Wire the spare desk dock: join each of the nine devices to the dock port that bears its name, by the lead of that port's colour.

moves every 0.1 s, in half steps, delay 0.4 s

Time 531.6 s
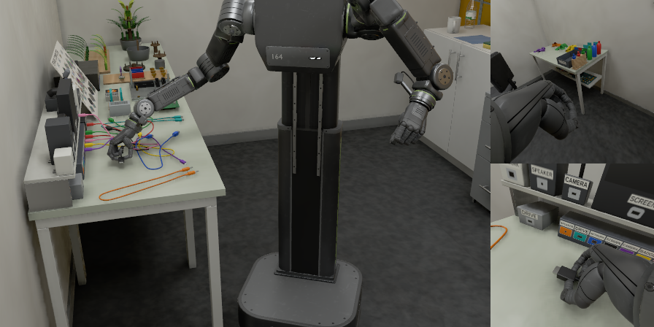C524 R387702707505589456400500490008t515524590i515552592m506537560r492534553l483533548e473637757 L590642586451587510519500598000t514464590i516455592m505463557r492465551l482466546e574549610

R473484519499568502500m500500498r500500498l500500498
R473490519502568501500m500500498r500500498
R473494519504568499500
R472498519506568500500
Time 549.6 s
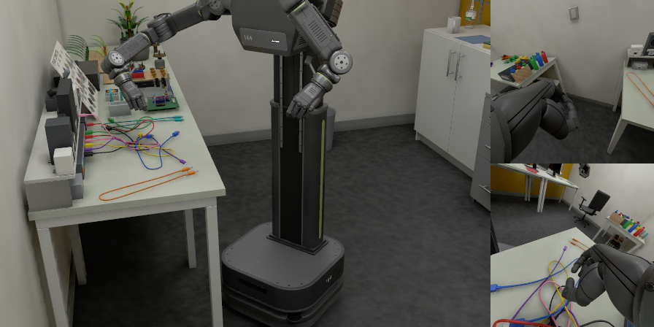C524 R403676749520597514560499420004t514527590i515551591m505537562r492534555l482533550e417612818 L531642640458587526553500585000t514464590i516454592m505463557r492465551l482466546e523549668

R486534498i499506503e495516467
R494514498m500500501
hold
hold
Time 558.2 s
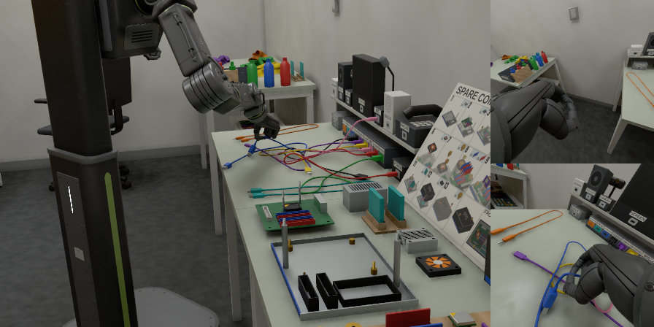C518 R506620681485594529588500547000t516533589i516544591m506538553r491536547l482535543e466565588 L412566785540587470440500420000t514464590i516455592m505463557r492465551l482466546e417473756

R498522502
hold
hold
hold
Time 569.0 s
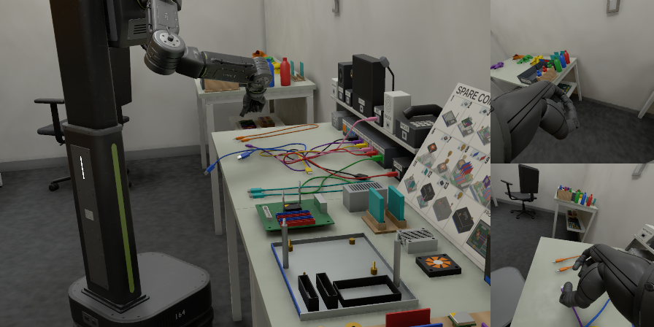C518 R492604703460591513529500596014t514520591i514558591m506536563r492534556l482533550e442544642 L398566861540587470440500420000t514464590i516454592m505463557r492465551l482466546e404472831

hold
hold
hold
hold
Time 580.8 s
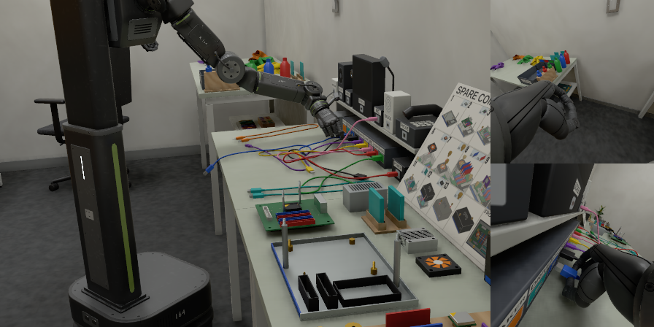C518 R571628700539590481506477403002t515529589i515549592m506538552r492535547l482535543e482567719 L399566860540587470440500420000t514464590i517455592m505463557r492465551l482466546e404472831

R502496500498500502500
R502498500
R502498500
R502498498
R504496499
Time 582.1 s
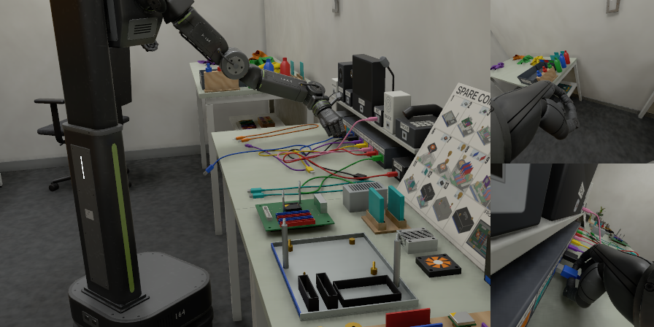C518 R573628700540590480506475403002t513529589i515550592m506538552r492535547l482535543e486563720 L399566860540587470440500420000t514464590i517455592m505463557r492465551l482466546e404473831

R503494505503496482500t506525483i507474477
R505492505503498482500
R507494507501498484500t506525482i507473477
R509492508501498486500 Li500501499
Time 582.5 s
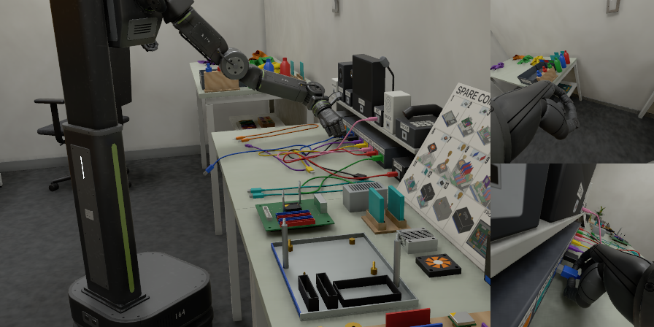C518 R573628700543588481506476403002t513529589i515550592m506538552r491536547l482535543e484565719 L399566860540587470440500420000t514464590i517455592m505463557r492465551l482466546e404473831

R507492507500498490500
hold
R505492505501498496500 Li500502499
hold
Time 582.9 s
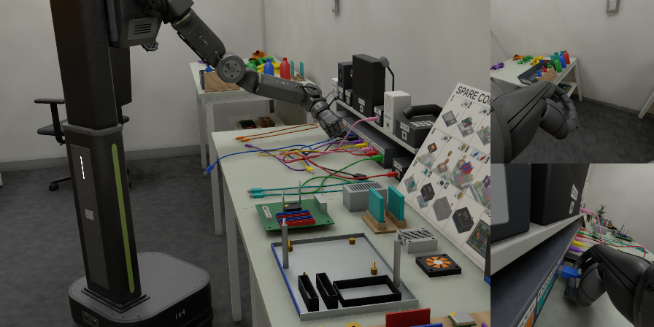C518 R574627701551584482504477403001t512530589i515551592m506538552r491536547l482535543e482567719 L399566859540587470440500420000t514464590i516455592m505463557r492465551l482466546e404473831

hold
R507492507500500498500
R509492508501504496500
R513492509
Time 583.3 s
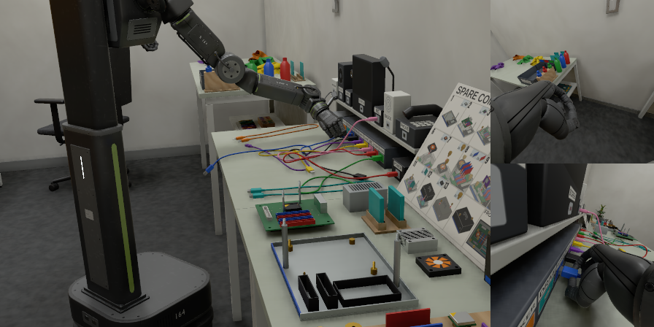C518 R574627701553583483504477403001t512531589i515551592m506538552r491536547l482535543e482567719 L399566859540587470440500420000t514464590i516454592m505463557r492465551l482466546e404473831

R517490509499502496500
hold
hold
R509492506
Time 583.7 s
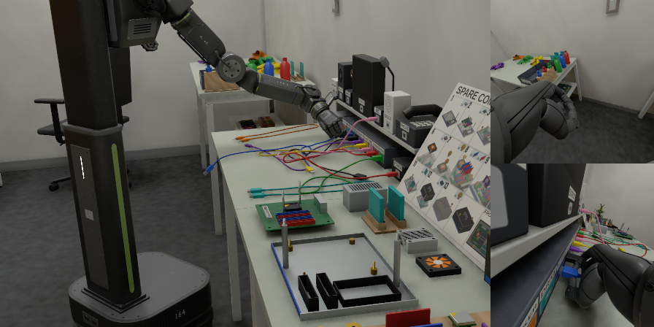C518 R574627701554582482502478403001t511531589i515552592m506538552r491536547l482535543e483565719 L399566859540587470440500420000t514464590i516454592m505463557r492465551l482466546e404473831

hold
hold
R509490508500502498500
R511490508
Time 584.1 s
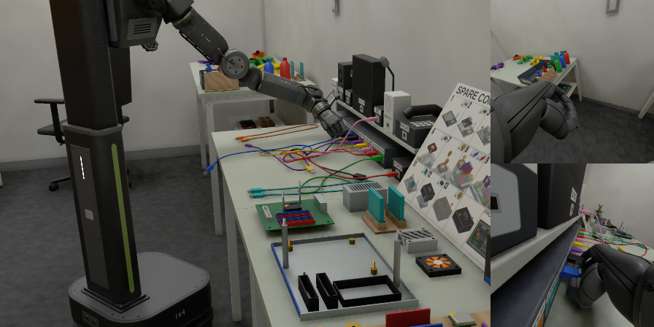C518 R576627702554582481501477403001t511532589i515552593m506538552r491536547l482535543e486564720 L399566859540587470440500420000t514464590i516454592m505463557r492465551l482466546e404473831

R511490508500502500500
hold
hold
hold
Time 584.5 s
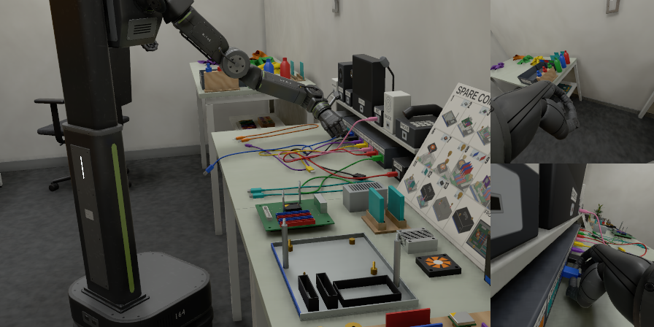C518 R576627702554582481499477403000t510532589i515552593m506538552r491536547l482535543e487562720 L399566859540587470440500420000t514464590i516454592m505463557r492465551l482466546e404473831

R506494503t508522484i507471478 L498502502500498500500t500499499e493496503
R500494502t507516489i506476483m500500502r500499501l500500501 L495504503500496500500t500504500i500497500m500500501r500500501l501500501e484492507
R498496502t505503498i502489494m500500505r500499503l500499503 L493504505500494500500t500512502i499489501m500500503r500500502l501501502e480488510
R499496504t504494502i500501499m500499509r500499504l501498506 L493504505500492500500t499518501i498484500m500500505l501501503e478488510
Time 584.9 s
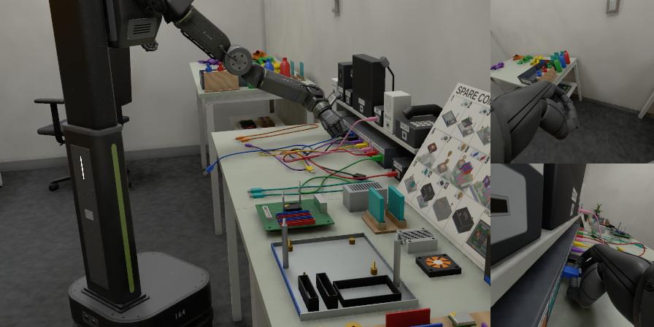C518 R576627702553582480499477403000t510532588i515553593m506538552r491536547l482535543e488561720 L399566859540587470440500420000t514464590i516454592m505463557r492465551l482466546e404473831

Rt504492502i500503499r500498507l500499504 L491506506500490500500t499516501r500500502l500501502e480490510
R499494506t504493502m499499504r501499507 L489508506500490500500e477492512
R489486502t501496501i500500498m499500503r500499506l500500501 L486510508500488500500r500500501l500500501e475492513
R476474497500498498500t500499500i500498498m499500503r500500504l501500501 L484510507502484502500t500501499e475496513
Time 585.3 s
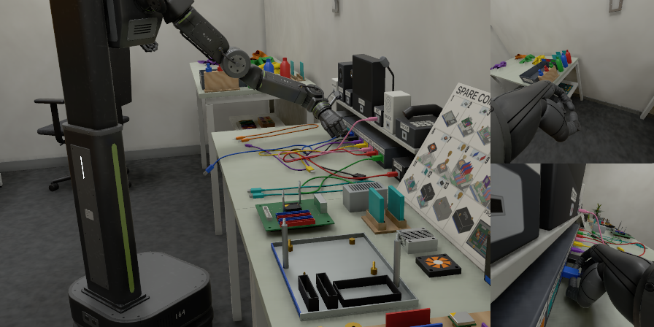C518 R576627702554582480499477403003t511530589i515553593m506537557r491535550l482534546e487563720 L398567860541587472443500418007t514474591i515445592m505464560r492465553l482467548e401471832

R453464493500494498500i501496498m500500501l501499502 L482512509502482502500t500499500i499501500r500501501e473496515
R430452493500488498500i501496498r500500499l500500501 L478514510500480500500e472496517
R418438502500476500500t500501500i500498500l500500501 L477516514500478500500i500501500e468498518
R417424517502462500500e371556463 L477516516500478500500e475502515
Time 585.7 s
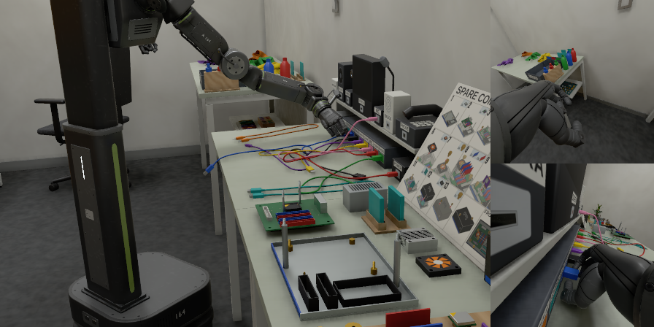C518 R575625702554582481500477403011t515524591i514558592m505536562r492534557l482533548e482567720 L396569862543587475449500414020t513483591i514438592m505463562r492465554l482467550e396470835

R430416533504448501500i500500501r500500499 L479516516502476502500e485508513
R448412547504438503500 L479518514502476502500
R461412556506432503500 L479518514502476502500
R464412558506432503500 L479518514500476502500
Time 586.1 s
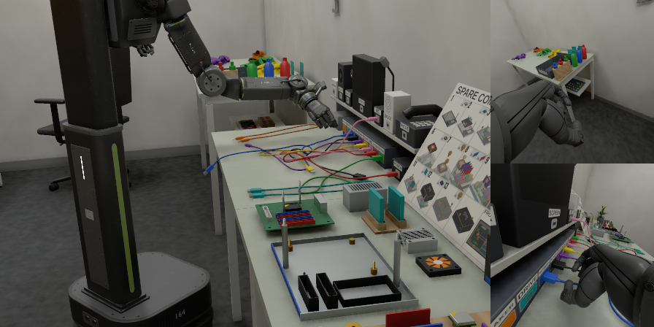C518 R562615703556582489513479403008t515524591i515554591m505536562r492534556l482533550e460579715 L393571865545587481461500408018t513482591i514439592m505463562r492466555l482467550e391469838

R465410563505430505500e477502432 L479518514500474502500
R466410561505430505500e499492412 L479518514502474500500
R463412562505430505500e516484405 L479518514502474500500
R461416562503430507500 L479516514502476502500
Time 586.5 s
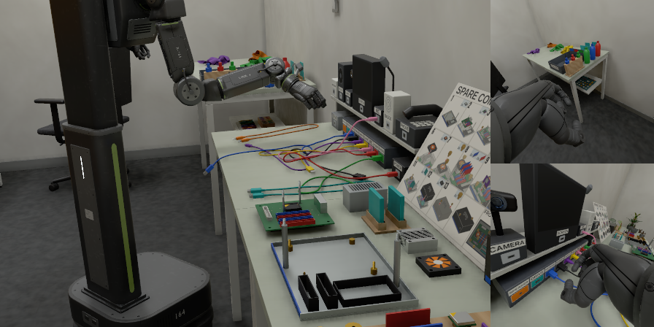C518 R553597714553583516553483417008t515525591i515555592m505536562r492534556l482533550e447582706 L389575868547588489477500403018t513482591i514439592m505463562r492466555l482467550e390472840

R458426561503430507500e534470411 L479516514500476502500
R454438560503428507500e537466414 L479518514500476502500
R448452559502428509500e534464421 L479518514500476502500
R444462558500430508500e532462431 L479516514502476502500e512522502
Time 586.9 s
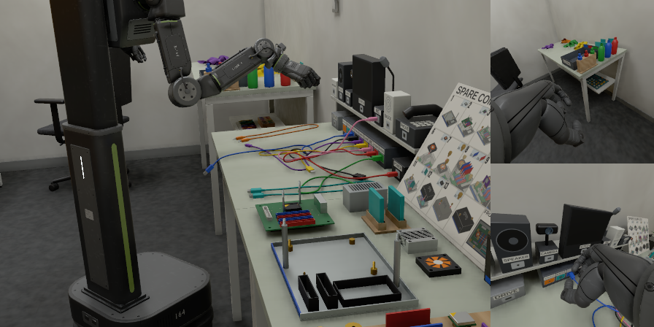C518 R547584725541584535580486442008t515525591i515555592m505536562r492534556l482533550e448580691 L386578871547588496491500400018t513482591i514439592m505463562r492466555l482467550e389475842

R440468558500430508500e540448420 L481514513502478500500e518524501
R436474557500430508500e543444425 L481516513500480500500e523524498
R436478557500430508500e546446440 L484514511500482500500e519522498
R436478557498430508500e555440448 L486512509500484502500e517518497
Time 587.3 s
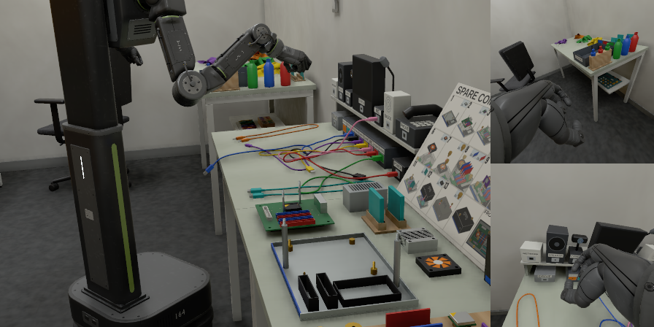C518 R537574737515586549598491485008t515525591i515555592m505536562r492534556l482533550e454574678 L381582874546589503508500400018t513482591i514439592m505463562r492466555l482467550e390477843

R436478557498430508500e568432454 L486510508500486502500e515514497
R436478557497432507500e571436469 L489508506500488502500
R441480552497438506500 L491506504502490500500
R450482545497444506500 L493504505502492500500
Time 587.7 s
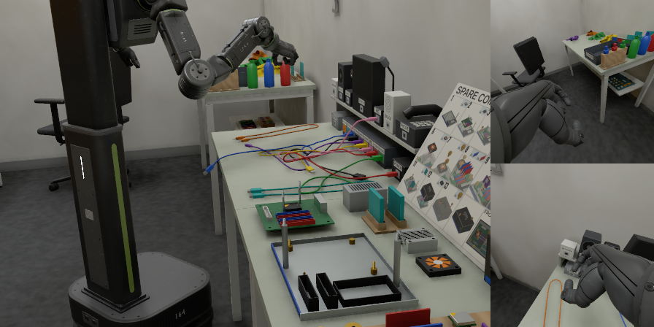C518 R526570747493586550597494523008t515525591i515555592m505536562r492534556l482533550e462565666 L379584876546589508517500402018t513482591i514439592m505463562r492466555l482467550e393482843

R461486533497458504500 L493504503500494500500
R473490523499470504500 L493504503500494500500e509506498
R484494511 Le509506498
R493496505
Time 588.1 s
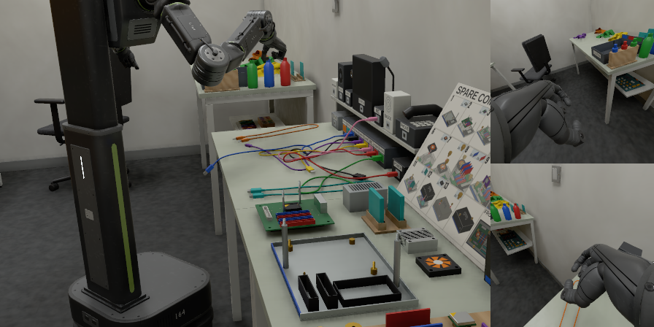C518 R515567756472587541582499558008t515525591i515555592m505536562r492534556l482533550e473555662 L378586878545589511524500403018t513482591i514439592m505463562r492466555l482467550e394483843

hold
hold
hold
B499498497
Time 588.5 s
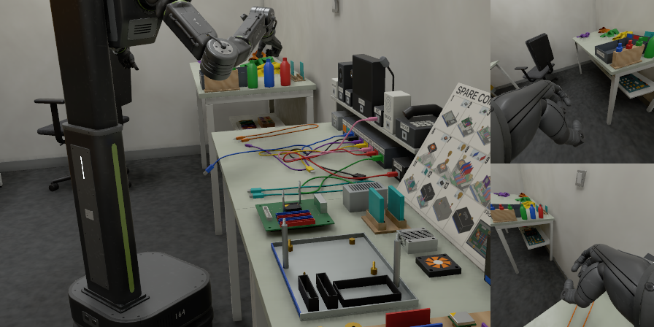C518 R512566759466587536573500568008t515525591i515555592m505536562r492534556l482533550e477553663 L377586878544589512526500404018t513482591i514439592m505463562r492466555l482467550e395484842

B497492489
B493483477
B490473465
B486465453
B483458444
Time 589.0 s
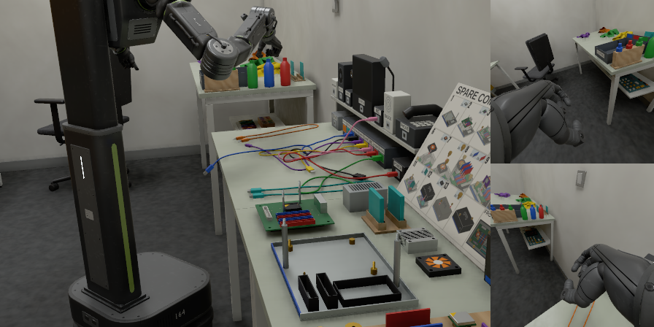C518 R512566758466587537574500568008t515525591i515555592m505536562r492534556l482533550e477553661 L378587878544589512526500403018t513482591i514439592m505463562r492466555l482467550e397484841

B479453436
B477448430
B476446425
B475444423
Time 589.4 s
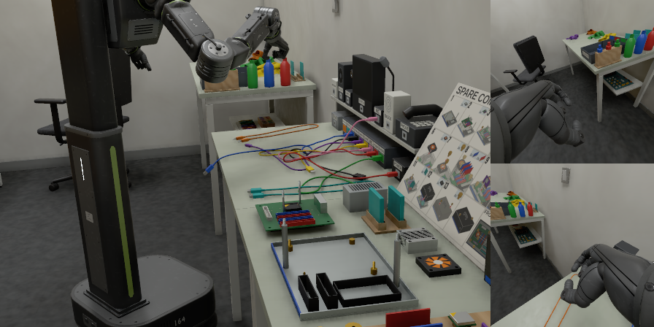C518 R520566731471587540581500559008t515525591i515555592m505536562r492534556l482533550e473553636 L401586866545589507514500401018t513482591i514439592m505463562r492466555l482467550e418484824

L498498500 B475444422
B476445424
B477448429
B479452435
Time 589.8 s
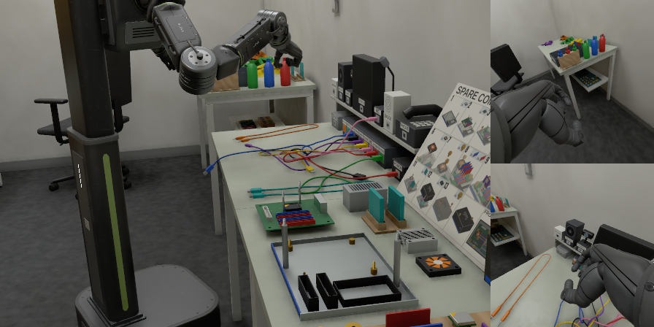C518 R526566679480587546592500540008t515525591i515555592m505536562r492534556l482533550e459553595 L438586836546589497493500400018t513482591i514439592m505463562r492466555l482467550e447484792

B482457442
B485464451
B488472462
B492481473
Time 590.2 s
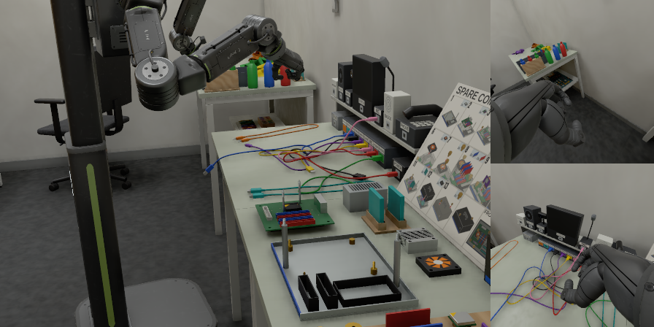C518 R521566625490586550598500519008t515525591i515555592m505536562r492534556l482533550e438553559 L470586798544589487471500404018t513482591i514439592m505463562r492466555l482467550e468484754

B496490486
B500495493
B503492489
B507483478
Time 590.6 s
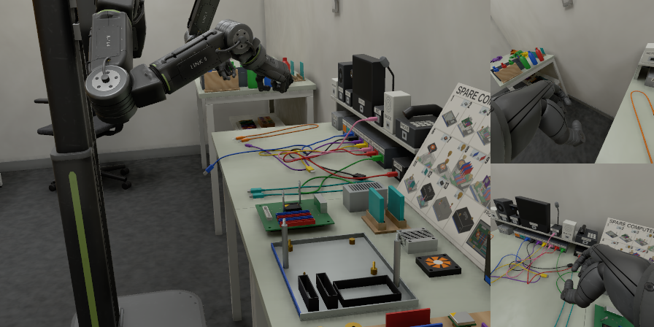C518 R511566593497586550600500505008t515525591i515555592m505536562r492534556l482533550e423553542 L484586771542589481458501409018t513482591i514439592m505463562r492466555l482467550e476484731

B510472465
B512463454
B513456444
B515450436
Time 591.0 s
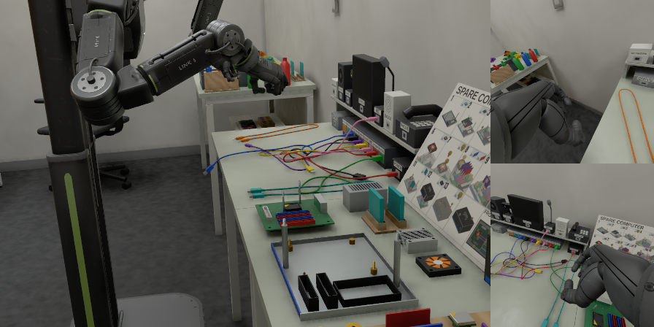C518 R510565588499587550600500502008t515525591i515555592m505536562r492534556l482533550e420553537 L489587766541589479455500411018t513482591i514439592m505463562r492466555l482467550e481484724

B517445429
B518441425
B518440423
B517439423
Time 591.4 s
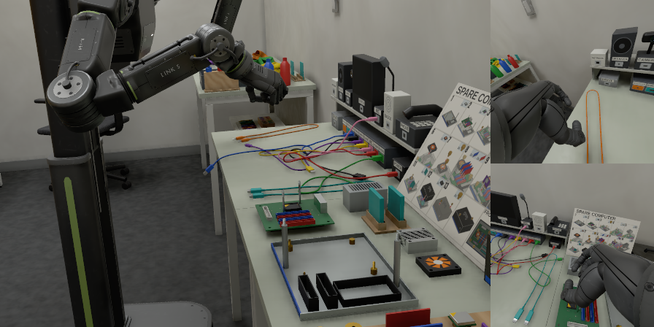C518 R506566554506587550599500487008t515525591i515555592m505536562r492534556l482533550e408553517 L512586734538589474442500418018t513482591i514439592m505463562r492466555l482467550e499484691

B517441424
B517444428
B516449434
B514454441
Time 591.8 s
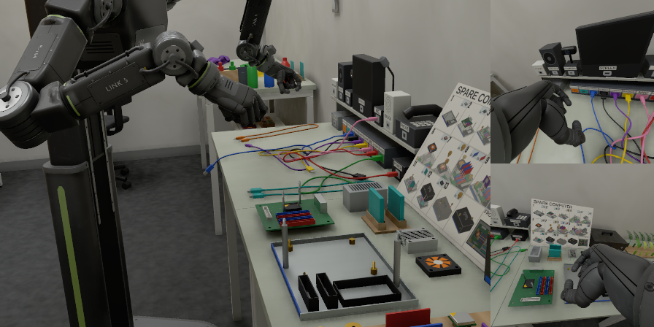C518 R491566507517587547594500465008t515525591i515555592m505536562r492534556l482533550e387553493 L538586681531589466426500433018t513482591i514439592m505463562r492466555l482467550e515484642

B512461450
B510470461
B507479473
B504488485
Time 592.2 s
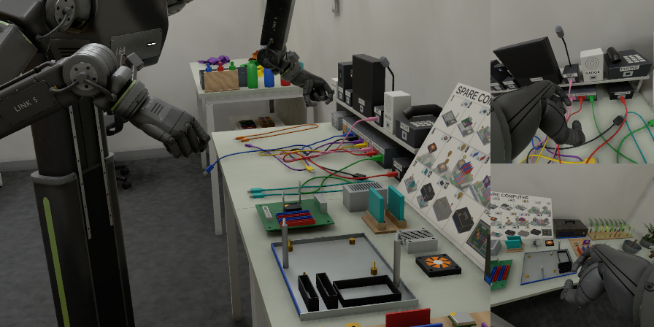C518 R467566467527586543584500446008t515525591i515555592m505536562r492534556l482533550e364553476 L549586627523589461413500450018t513482591i514439592m505463562r492466555l482467550e519484597

hold
hold
hold
hold
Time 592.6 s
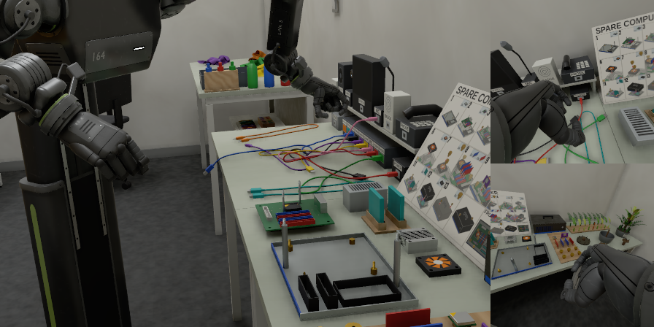C518 R452566449531586539578500437008t515525591i515555592m505536562r492534556l482533550e352553470 L551586599519589458408500460018t513482591i514439592m505463562r492466555l482467550e518484577

hold
hold
hold
hold
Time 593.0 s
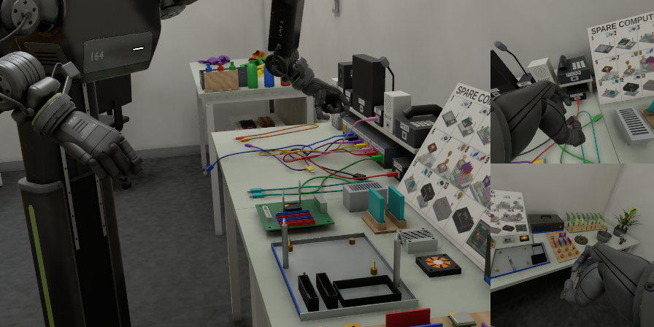C518 R452566450531587539578500437008t515525591i515555592m505536562r492534556l482533550e353553470 L551586600518589458408500460018t513482591i514439592m505463562r492466555l482467550e518484576

hold
L504516509500494500500e502522490
L509536514500486500500e503548476
L520566524502474500500e501586462
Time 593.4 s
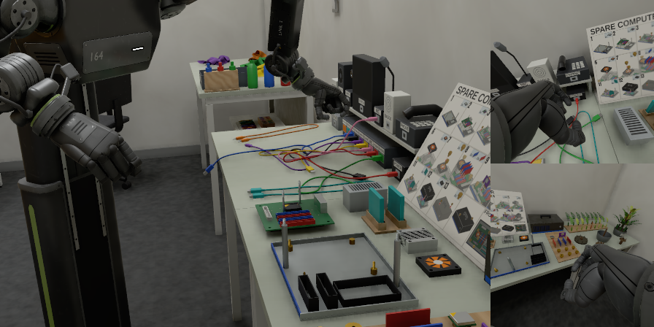C518 R452566449531586539578500437008t515525591i515555592m505536562r492534556l482533550e353553470 L551586599519589458408500460018t513482591i514439592m505463562r492466555l482467550e518484576

L528588534502466500500e498610457
Re502500500 L534610543502458500500e495628464
L538618548502456500500e493630482
L539616550502462500500e495622505
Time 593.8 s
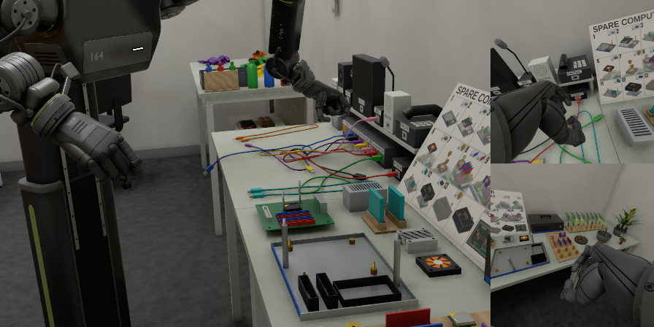C518 R452566449531587539578500437008t515525591i515555592m505536562r492534556l482533550e353553470 L552590601520589459411500455018t513482591i514439592m505463562r492466555l482467550e518492573

L538604548502472500500e498602522
L534582543502484500500e500584533
L527560538e500564533
L516534523500496500500
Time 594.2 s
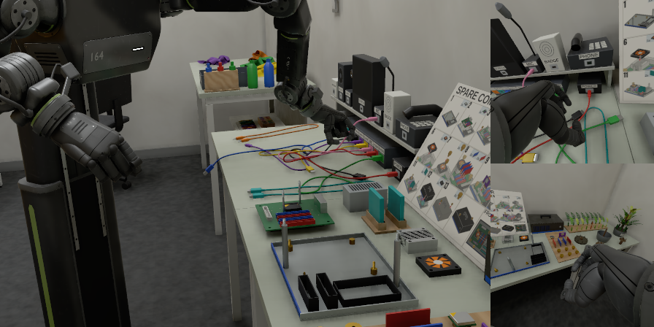C518 R452566449531587539578500437008t515525591i515555592m505536562r492534556l482533550e353553470 L559609608529590466424500435018t513482591i514439592m505463562r492466555l482467550e518514570

L506514513
hold
hold
hold
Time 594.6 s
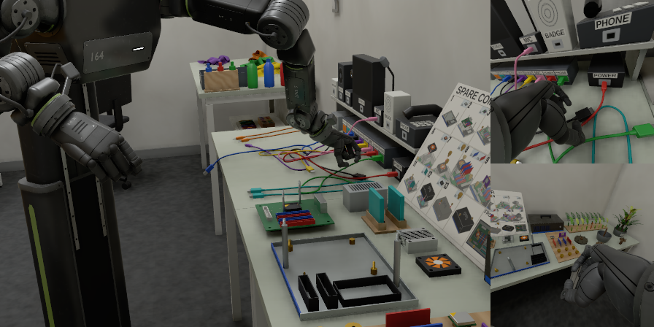C518 R452566449531587539578500437008t515525591i515555592m505536562r492534556l482533550e353553470 L565624616531590469430500428018t513482591i514439592m505463562r492466555l482467550e518526575

L502510511
L504522519
L504530521
L501530515
L496522501
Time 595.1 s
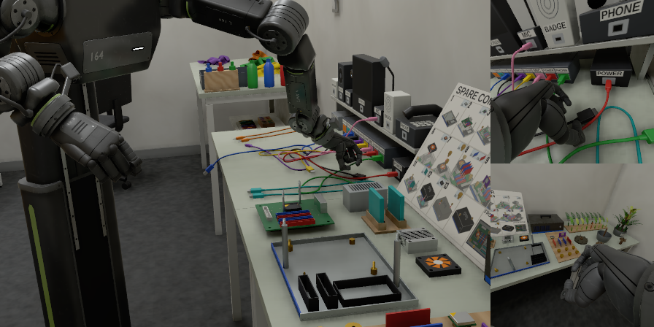C518 R452566449531586539578500437008t515525591i515555592m505536562r492534556l482533550e353553470 L565625617532590469431500428018t513482591i514439592m505463562r492466555l482467550e518527576

L493516493
L497508485
L501504484e486512479
L507502483e484514477
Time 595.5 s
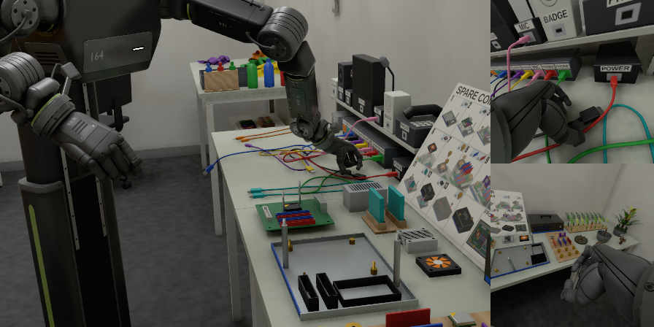C518 R452566449531587539578500437008t515525591i515555592m505536562r492534556l482533550e353553470 L566630619532590469431500428018t513482591i514439592m505463562r492466555l482467550e517532579

L511502486t501501500
L510502490
hold
Lt501501500
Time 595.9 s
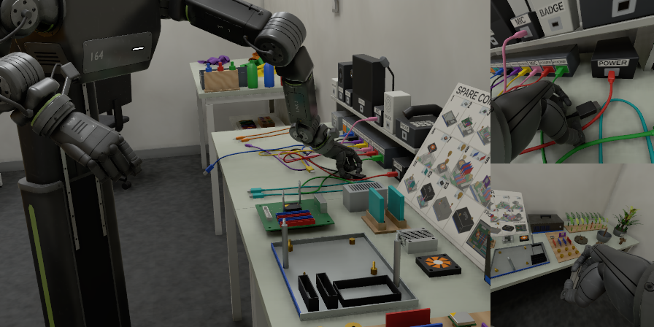C518 R452566449531587539578500437008t515525591i515555592m505536562r492534556l482533550e353553470 L566631617532590469431500428018t513482591i514439592m505463562r492466555l482467550e515534576

hold
hold
L502502498t501495500i500505500
L505502497
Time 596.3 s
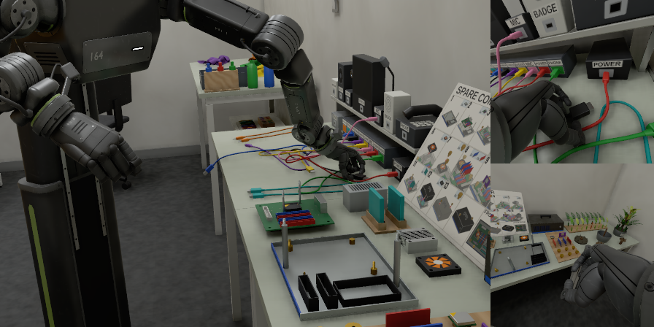C518 R452566449531587539578500437008t515525591i515555592m505536562r492534556l482533550e353553470 L567632615531590469431499428019t513483590i514439591m505463562r492466555l482467550e515534575

Li501505500
L502498500i501505500
L502486502i501505500
L501470504t500497500i500505500
L498448508500496500500i500503500
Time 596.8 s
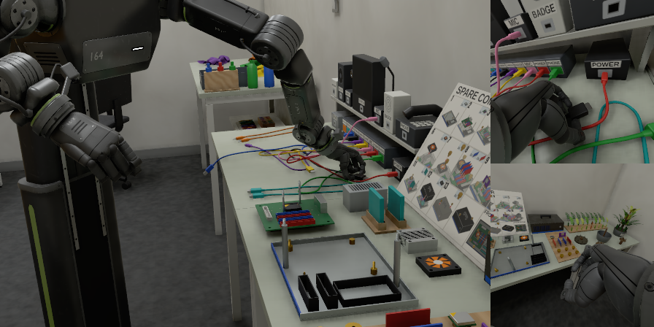C518 R452566449531586539578500437008t515525591i515555592m505536562r492534556l482533550e353553470 L568632614531590469431500428013t514479590i514444591m505463562r492466555l482467550e515534575

L491428515500492500500t501491497i502509496m500500499r500500499l500500499
L482408531500484500500t502482492i504517489m500500497r500500498l500500498e518420489
L474398552500474500500t503476486i505522482r500500497l501500498e521406498
L468394571500466500500m500500497l501500498e521402508
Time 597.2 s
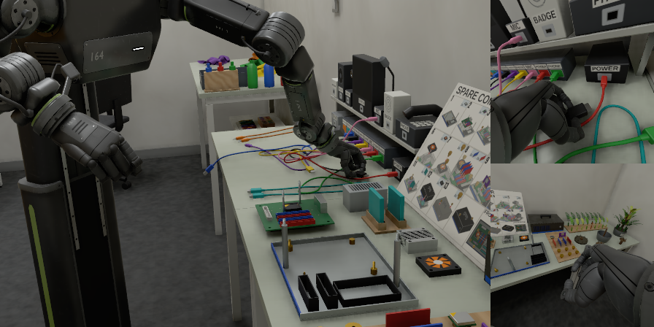C518 R452566449531587539578500437008t515525591i515555592m505536562r492534556l482533550e353553470 L568627615532590470431500427009t514478591i515448592m506463562r492466555l482467550e516531573

L465400585500460500500t504474484i506524482m500500497r500500498l501499498e519406518
L466416601500454500500r500500498e520424532
L468434614500450500500i506524481m500500497r500500498l500500498e521442551
L470448624500448498500e521454559
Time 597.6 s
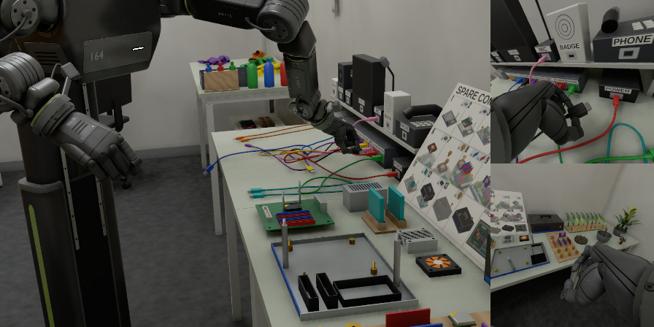C518 R452566449531586539578500437008t515525591i515555592m505536562r492534556l482533550e353553470 L564610623536590474442500419008t514476591i515448592m506463559r492466553l483467548e519515572

L473458627500448498500t502475483m500500497r500500498l500500498
L485470631500452498500
L497486632502458500500
L513502633506466503500t501475483m500499499r500499498l500499499
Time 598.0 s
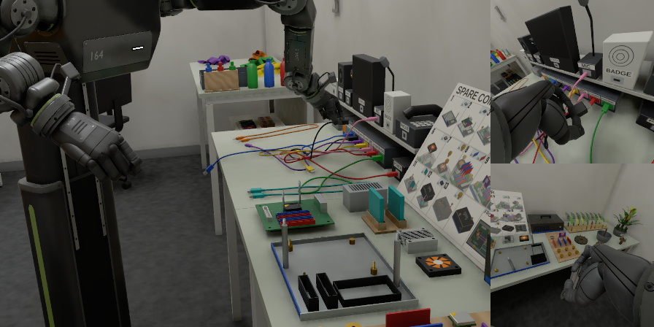C518 R452566449531586539578500437008t515525591i515555592m505536562r492534556l482533550e353553470 L559597642542590486468500405007t516476591i515448592m506463556r492466550l482467546e523503580

L528516630507472503500
L538524619507478503500
L543528602506482503500
L549528575506486503500
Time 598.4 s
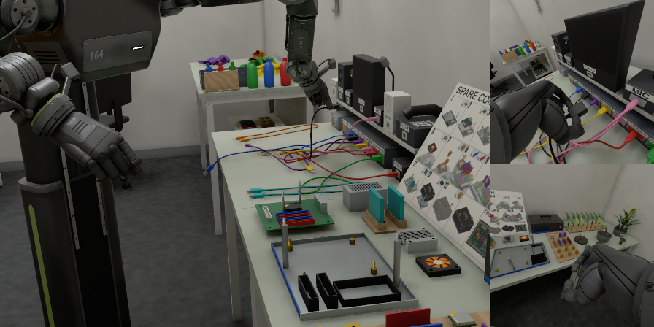C518 R452566449531586539578500437008t515525591i515555592m505536562r492534556l482533550e353553470 L558593666544590498495501400007t516475591i515448592m506463554r492466549l482466544e526501595

L552526547504488501500m500500499r499499499l500499499
L549524522502490500500
L541520510
L528512503500496500500
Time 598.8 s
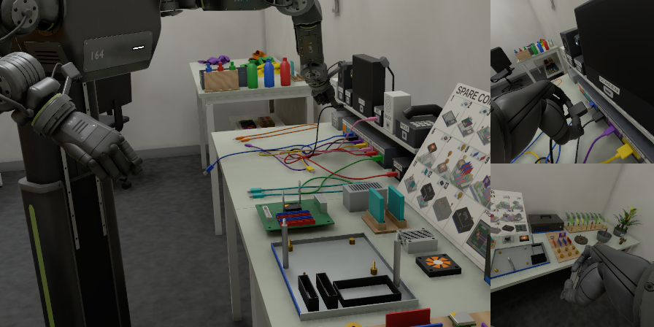C518 R452566449531587539578500437008t515525591i515555592m505536562r492534556l482533550e353553470 L565598686542591507507504400007t516475591i515448592m506462553r492465548l482466543e526509610

L514506503
hold
hold
hold
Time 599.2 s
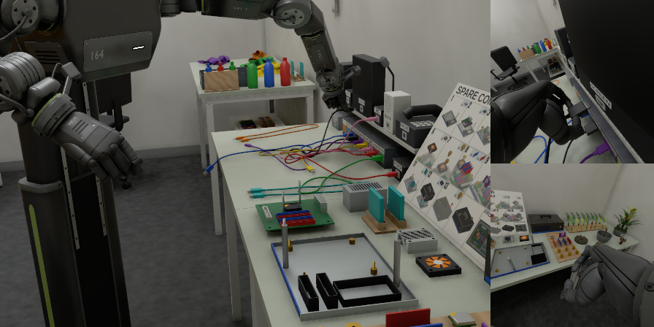C518 R452566449531587539578500437008t515525591i515555592m505536562r492534556l482533550e353553470 L573602689541591509512505401007t516475591i515448592m506462552r491465547l482465543e525516614

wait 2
L498498500
hold
L498496498
hold
